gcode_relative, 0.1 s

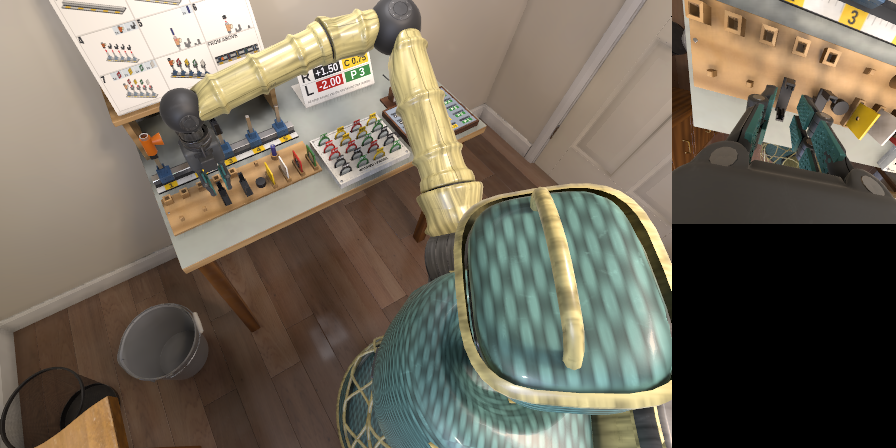R 680 -319 85, 0 0 -100, -72 -70 0, 30. Base. Camera 232 148 817, 14 -49 -86, -97 -26 -1

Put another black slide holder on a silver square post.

G91 G1 X0.0 Y-0.2 Z-2.8
